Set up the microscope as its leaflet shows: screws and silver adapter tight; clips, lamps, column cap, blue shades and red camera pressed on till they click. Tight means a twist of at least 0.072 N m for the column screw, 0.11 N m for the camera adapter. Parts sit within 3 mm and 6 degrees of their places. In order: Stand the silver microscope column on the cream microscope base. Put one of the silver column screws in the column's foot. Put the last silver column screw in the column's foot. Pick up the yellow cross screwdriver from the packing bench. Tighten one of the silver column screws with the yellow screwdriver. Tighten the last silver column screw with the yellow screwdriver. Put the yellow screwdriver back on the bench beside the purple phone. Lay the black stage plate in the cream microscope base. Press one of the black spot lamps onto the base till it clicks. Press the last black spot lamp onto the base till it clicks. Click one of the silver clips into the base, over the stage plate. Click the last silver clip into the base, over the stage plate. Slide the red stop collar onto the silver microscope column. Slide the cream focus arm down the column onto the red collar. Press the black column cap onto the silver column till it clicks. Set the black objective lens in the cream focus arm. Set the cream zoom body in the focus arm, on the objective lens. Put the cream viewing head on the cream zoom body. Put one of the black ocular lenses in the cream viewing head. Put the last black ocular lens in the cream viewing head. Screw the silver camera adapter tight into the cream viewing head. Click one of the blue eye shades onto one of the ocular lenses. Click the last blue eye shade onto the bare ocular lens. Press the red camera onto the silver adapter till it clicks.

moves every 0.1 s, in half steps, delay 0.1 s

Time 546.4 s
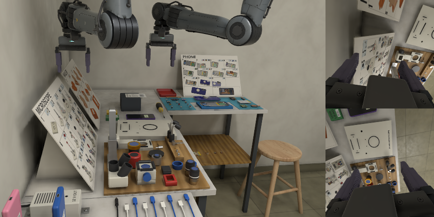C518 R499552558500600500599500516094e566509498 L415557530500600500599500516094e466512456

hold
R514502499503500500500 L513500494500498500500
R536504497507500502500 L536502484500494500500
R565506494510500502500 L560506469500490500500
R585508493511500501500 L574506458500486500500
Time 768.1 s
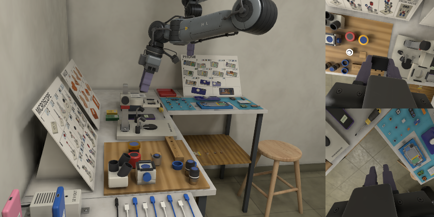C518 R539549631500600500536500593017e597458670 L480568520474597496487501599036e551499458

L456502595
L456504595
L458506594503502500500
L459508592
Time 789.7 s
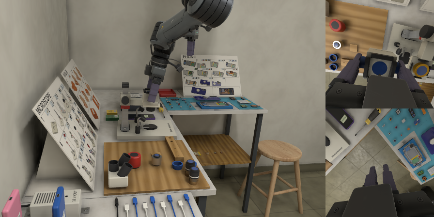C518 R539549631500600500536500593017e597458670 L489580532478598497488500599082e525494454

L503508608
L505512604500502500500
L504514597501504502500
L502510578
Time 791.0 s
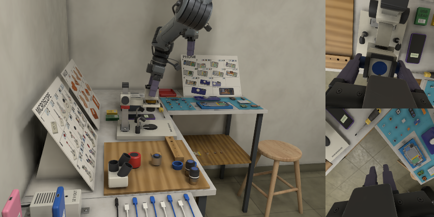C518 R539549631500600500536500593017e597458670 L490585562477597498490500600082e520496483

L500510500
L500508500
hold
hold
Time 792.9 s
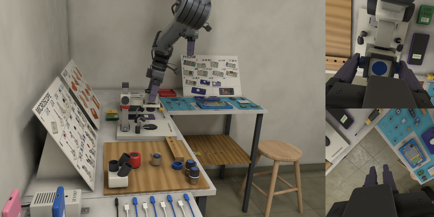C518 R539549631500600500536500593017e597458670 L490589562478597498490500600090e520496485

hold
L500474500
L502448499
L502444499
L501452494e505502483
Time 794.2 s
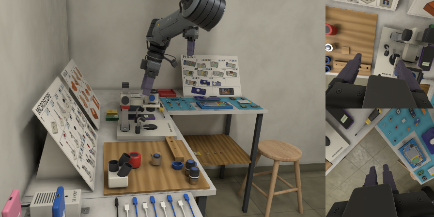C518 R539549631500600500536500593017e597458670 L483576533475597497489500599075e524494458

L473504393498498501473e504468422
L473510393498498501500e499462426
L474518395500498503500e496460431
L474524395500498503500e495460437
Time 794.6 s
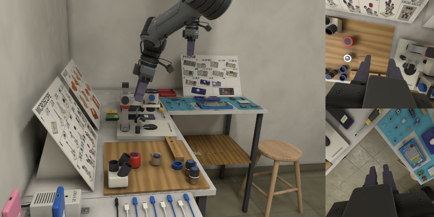C518 R539549631500600500536500593017e597458670 L476578507473596496487500599041e524485437

L475532397500498503500e497462448
L473538401e497466458
L475544402500498503500e498472468
L477546402
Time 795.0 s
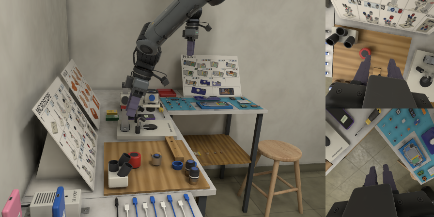C518 R539549631500600500536500593017e597458670 L471586485472596496486500599041e523478428

L477546402500498503500
L475544402
L476544404500498503500
L476542411
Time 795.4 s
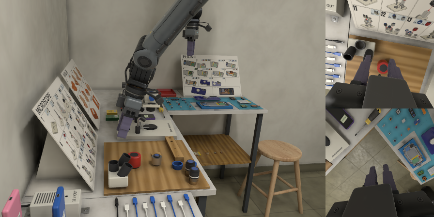C518 R539549631500600500536500593017e597458670 L466596463470595495484500599041e524475425

L483534429
L487522449
L493512472
L498504491498498501500
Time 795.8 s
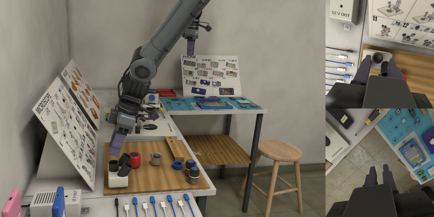C518 R539549631500600500536500593017e597458670 L463602451470595495484500599041e524476426

hold
L501500502500500500500
hold
hold
L500516500e493506511
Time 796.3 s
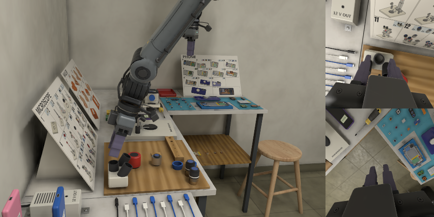C518 R539549631500600500536500593017e597458670 L463602451470595495483500599041e524476426

L500532500
L500540503
L501542502
L500538500500502500500
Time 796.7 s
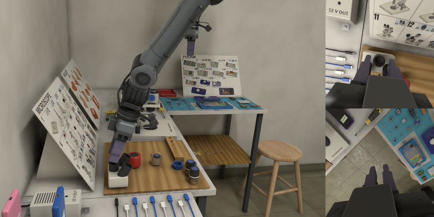C518 R539549631500600500536500593017e597458670 L463609451470595495484500599041e523481432

L500530500
L500518500
hold
hold
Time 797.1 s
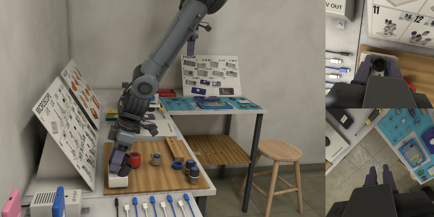C518 R539549631500600500536500593017e597458670 L463614451469595495484500599041e522484437

L502498499500500500460
hold
L500500500
hold
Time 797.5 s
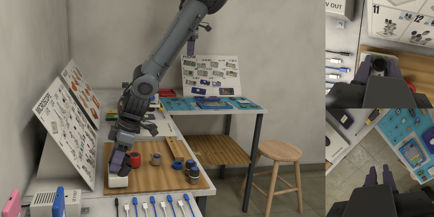C518 R539549631500600500536500593017e597458670 L463614451469595495484500599041e522484437

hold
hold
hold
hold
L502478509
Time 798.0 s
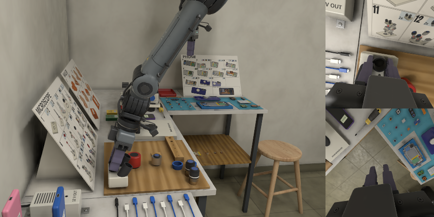C518 R539549631500600500536500593017e597458670 L463614451469595495484500599032e522484437

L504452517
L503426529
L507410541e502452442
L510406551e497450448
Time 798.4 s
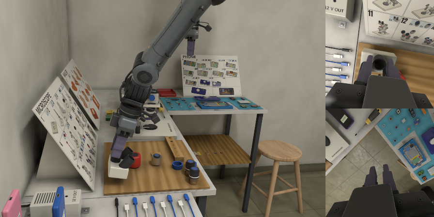C518 R539549631500600500536500593017e597457670 L464600458469595495484500599029e524476426

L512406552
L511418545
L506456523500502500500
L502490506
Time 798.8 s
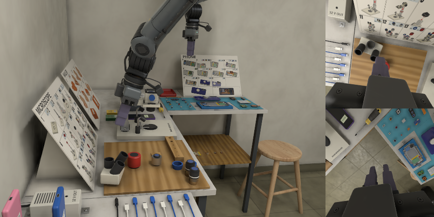C518 R539549631500600500536500593017e597457670 L466583466469595495485500599000e523469419

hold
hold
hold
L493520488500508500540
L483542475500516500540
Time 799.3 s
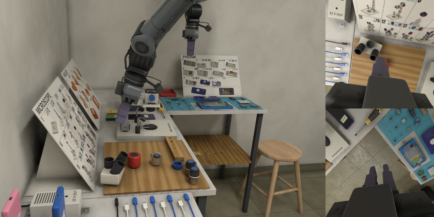C518 R539549631500600500536500593017e597457670 L466583466469595495485500599000e523469419

L474562465500520500540
L470570460500524500540
L475560466500522500540
L481542474500516500500
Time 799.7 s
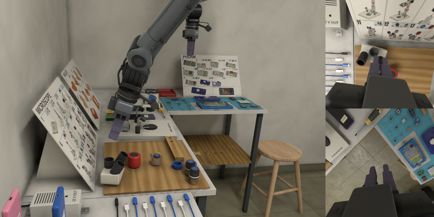C518 R539549631500600500536500593017e597458670 L460598458469595500502500600022e521475426

L490522485500508500500
hold
hold
hold
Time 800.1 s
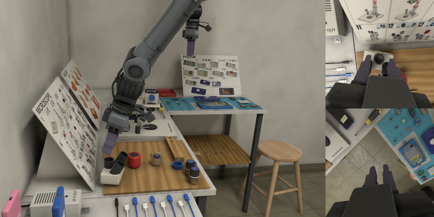C518 R539549631500600500536500593017e597458670 L459602456469595502507500600040e520476427

hold
L500516500
L500534500
L500542503
L500542500
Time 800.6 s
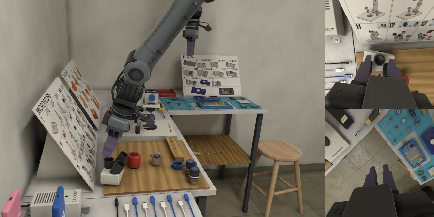C518 R539549631500600500536500593017e597458670 L459607456469595502507500600040e520480433

L500538500
L501530502
L500518500
hold
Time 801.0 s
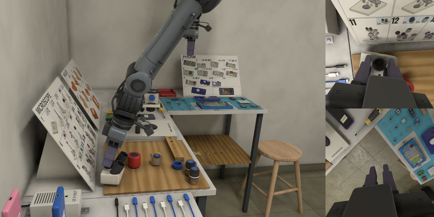C518 R539549631500600500536500593017e597458670 L459614456469595502507500600040e519484439

hold
L500500500500500500460
hold
hold
hold
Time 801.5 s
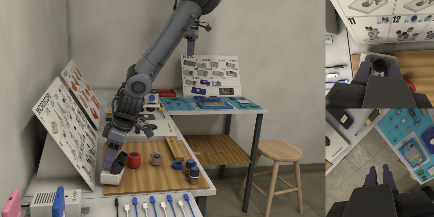C518 R539549631500600500536500593017e597458670 L459614456469595502507500600040e519485440

hold
hold
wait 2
L502482509
L502464522
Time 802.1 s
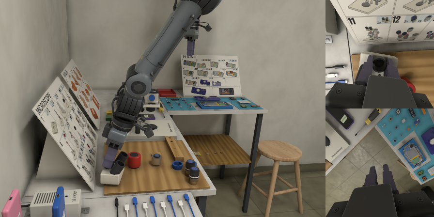C518 R539549631500600500536500593017e597458670 L459614456469595502507500600032e520484438

L500446538500498500500e500472459
L504434556e498470460
L506428570501496502500e499474467
L507426575
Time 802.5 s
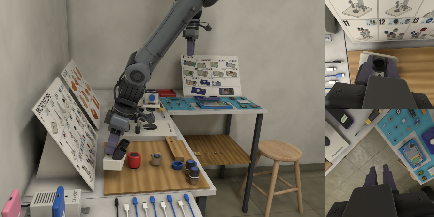C518 R539549631500600500536500593017e597457670 L460602466469595502506500600032e520478430

L507424575500496500500
L505424573500496500500
L505424576
L504424574501498502500
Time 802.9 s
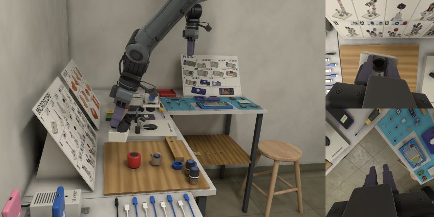C518 R539549631500600500536500593017e597457670 L461587480469595501503500600032e520476428

L504424574501496502500
L506426577500496500500
L509432583500496500500e491526536
L511442589500496500500e492536550
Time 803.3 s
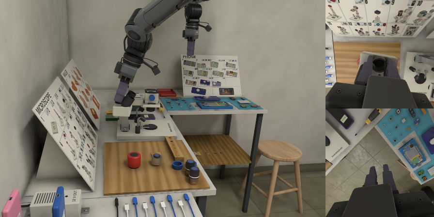C518 R539549631500600500536500593017e597458670 L462569499468595500501501600032e518479432

L516454595500496500500e500544567
L522468600502496499500e506548577
L525482603502494499500
L525490603500494500500
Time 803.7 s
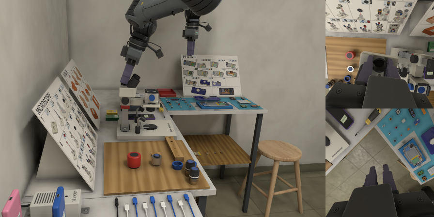C518 R539549631500600500536500593017e597458670 L466560520468595499497500600032e519489448

L528496604500496500500
L529498603501496502500
L532500600501496502500
L537502599500496500500
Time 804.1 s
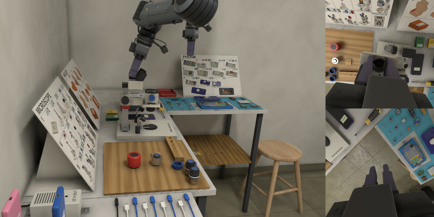C518 R539549631500600500536500593017e597458670 L472560542467594497493500600032e518494466

L548510590502496499500
L558518574
L554524544500498500500
L543520522
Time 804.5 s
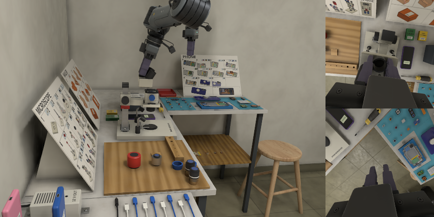C518 R539549631500600500536500593017e597458670 L481563559468595497491500600032e517495477

L523512507
L508502501
hold
hold
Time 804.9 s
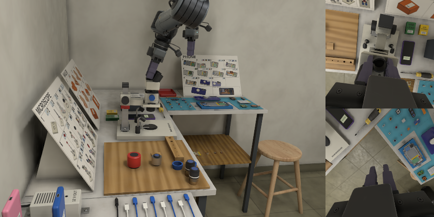C518 R539549631500600500536500593017e597458670 L487566562467594497490500600032e517495479

hold
hold
L500506503
L500512503e488494507
L498514501
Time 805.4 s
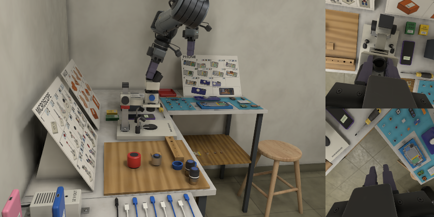C518 R539549631500600500536500593017e597457670 L487567562467595497490500600032e515494480

L497512500
hold
hold
L500502500502500499510
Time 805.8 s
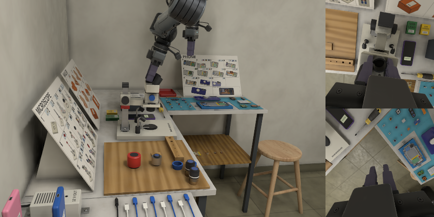C518 R539549631500600500536500593017e597457670 L487569562468595497490500600032e515494480

L500502500502500499508
hold
hold
hold
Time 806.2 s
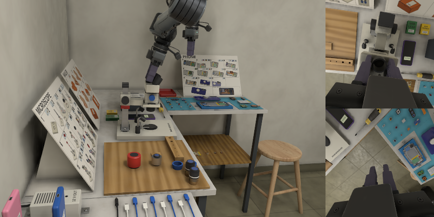C518 R539549631500600500536500593017e597457670 L487569562468595497490500600042e515494480

hold
hold
hold
L500476500
L503452500
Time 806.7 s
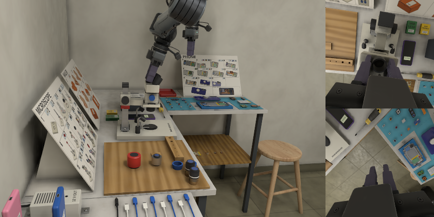C518 R539549631500600500536500593017e597457670 L487569562468595497490500600040e515494479

L503446500500502500503
L503454497499500498500
L506470479499494498500
L516486459500490497500
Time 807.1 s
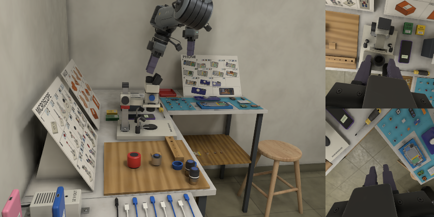C518 R539549631500600500536500593017e597457670 L487558562469595497490500599043e522497477

L525494433502484496497
L531498415505480493500
L535500404504476492500
L536502401504476492500
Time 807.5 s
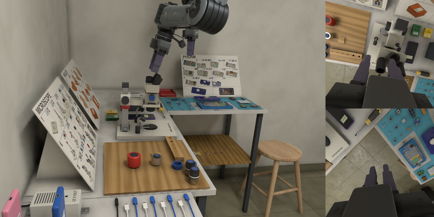C518 R539549631500600500536500593017e597457670 L493556546473596496477498597040e536499463

L537502403504476492500
L537504403504476492500
L535514404504476492500
L534524405504476492503
